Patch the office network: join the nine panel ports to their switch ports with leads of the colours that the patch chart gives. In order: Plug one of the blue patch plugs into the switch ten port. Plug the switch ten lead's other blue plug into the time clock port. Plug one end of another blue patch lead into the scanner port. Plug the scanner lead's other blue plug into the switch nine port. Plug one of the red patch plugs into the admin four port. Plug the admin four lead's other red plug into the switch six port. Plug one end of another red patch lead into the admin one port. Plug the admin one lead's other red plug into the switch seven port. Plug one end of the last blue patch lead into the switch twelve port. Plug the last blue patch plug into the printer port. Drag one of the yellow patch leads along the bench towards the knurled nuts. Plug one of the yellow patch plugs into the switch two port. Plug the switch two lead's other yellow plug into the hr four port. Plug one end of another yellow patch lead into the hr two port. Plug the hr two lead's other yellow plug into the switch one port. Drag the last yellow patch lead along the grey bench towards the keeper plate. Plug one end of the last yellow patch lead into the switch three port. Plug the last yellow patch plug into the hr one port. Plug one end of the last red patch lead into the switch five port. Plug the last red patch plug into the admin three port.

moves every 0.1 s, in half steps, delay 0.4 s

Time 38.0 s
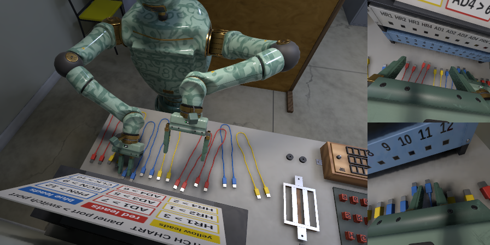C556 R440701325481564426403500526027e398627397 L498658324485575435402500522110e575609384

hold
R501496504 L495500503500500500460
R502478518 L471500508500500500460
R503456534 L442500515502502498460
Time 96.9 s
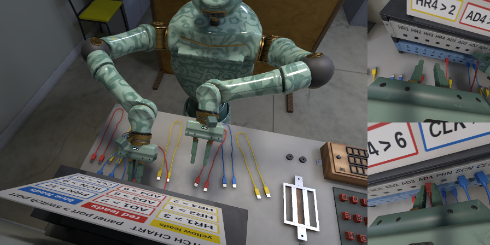C556 R460666303483564425402500522014e424616401 L510658317483564425403500522026e590605363

R508480525e497478513 L520504518510500498500e502500502
R513466548502502500500 L540510534518500496500e535488509
R530466569506504499500 L551526544520500498500
R543478581512504497500 L550548542516498498500
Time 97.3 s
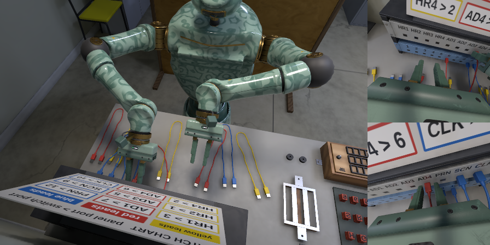C556 R459666304483564425402500522027e424616401 L510658317483564425403500522026e590605363

R552492585518506496500 L537572527506498499500
R558502585521508495500 L519586510496500499500
R560506585523508495500 L506590501488500503500
R557504581521508495500e536456504 L502586498484500504500
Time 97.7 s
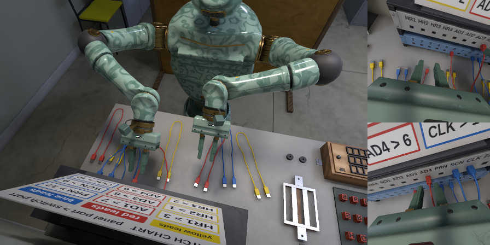C556 R463660313483565426403500523027e423609405 L517661323484572433403500522026e597603364

R546502568518506496500e532462505 L500568498486500503500
R534502550514504497500 L498550500490500502500
R519502529510502498500 L500530500494500501500
L500516500496500501500
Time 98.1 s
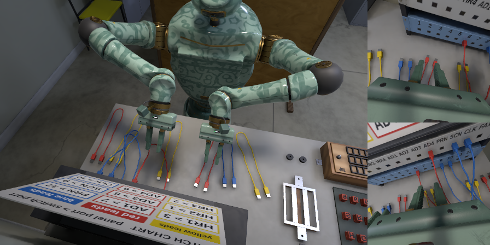C556 R475660331482576437404500528027e427601407 L522679326485571431402500522026e598612360

L500506502
hold
hold
hold
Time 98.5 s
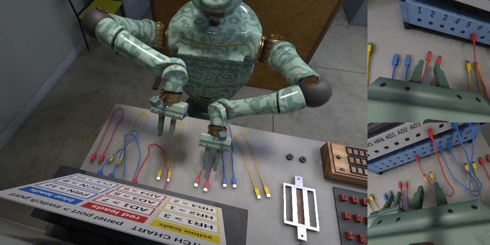C556 R483660342482582445405500532027e432595408 L522691326483565426402500522026e595621357

hold
hold
R502500500
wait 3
L496512480500506500500
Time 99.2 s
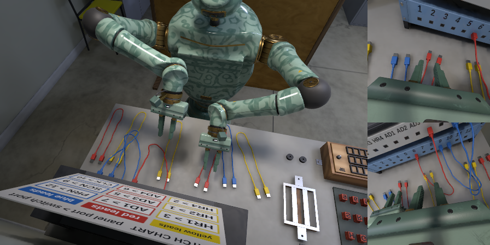C556 R483660342482582446405500532027e432595408 L522692326483564425402500522026e595621357

L494526462500512500500
L496526462500510500500
L495522470
L492518475
L493518479500502500500
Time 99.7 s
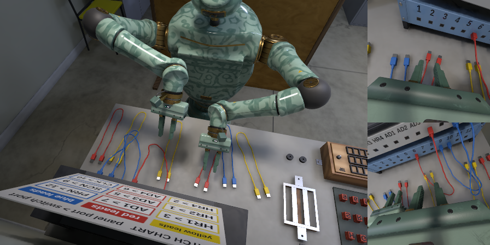C556 R483661342482582446405500532027e432595408 L521693324482564426403500523026e595623357

L497514486
L499510494
L499508496
L500506498
